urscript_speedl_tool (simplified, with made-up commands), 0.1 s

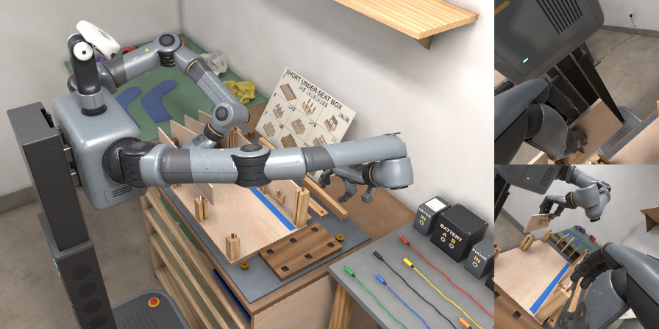R 248 895 1008, -20 95 24, -64 -31 70, 46, tips 17 16 123, 26 78 125, 6 78 125, -13 40 66. L -165 964 1195, -6 100 8, 91 3 41, 0, tips 17 -38 123, 24 -55 125, 6 -53 124, -13 -50 121. Base. Camera 1196, 0 62 78, 100 -1 0

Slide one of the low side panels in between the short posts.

right: speedl(in_tool([0.000, 0.000, 0.000, 0.00, 0.00, 0.00]), a=5)
right: rq_move(134)
right: set_thumb([0.000, 0.000, 0.000])
right: set_index([0.000, 0.000, 0.000])
right: set_middle([0.000, 0.000, 0.000])
right: set_ring([0.000, 0.000, 0.000])
left: speedl(in_tool([-0.218, 0.026, -0.001, -0.03, 0.11, 0.00]), a=5)
left: rq_move(255)
left: set_thumb([0.000, 0.000, 0.000])
left: set_index([0.000, 0.000, 0.000])
left: set_middle([0.000, 0.000, 0.000])
left: set_ring([0.000, 0.000, 0.000])
set_base([0.000, 0.000, 0.00])
